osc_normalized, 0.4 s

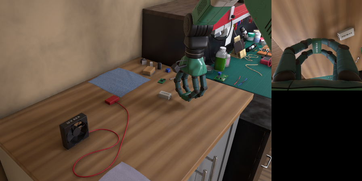R 499 -398 53, 0 0 -100, 97 -26 0, 21, tips 18 -18 145, 18 18 145, -18 19 145, -18 -18 145. Camera 167 296 499, 56 -66 -50, -76 -65 1

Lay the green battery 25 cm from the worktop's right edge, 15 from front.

[-0.049, -0.046, -0.183, 0.000, 0.000, 0.000, 0.90, 0.000, 0.000, 0.000, 0.000, 0.000, 0.000, 0.000, 0.000, 0.000, 0.000, 0.000, 0.000]
